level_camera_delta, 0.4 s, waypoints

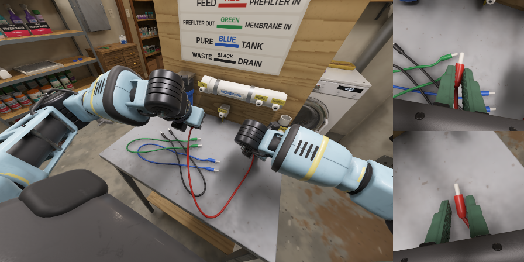R 241 429 334, 44 82 37, 65 0 -76, 22. L -13 295 349, 24 81 53, 91 0 -42, 11. Base. Head 27 43. Camera 444, 0 68 73, 100 0 0

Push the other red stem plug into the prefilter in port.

R500501500500500500478 L500500500500500500489
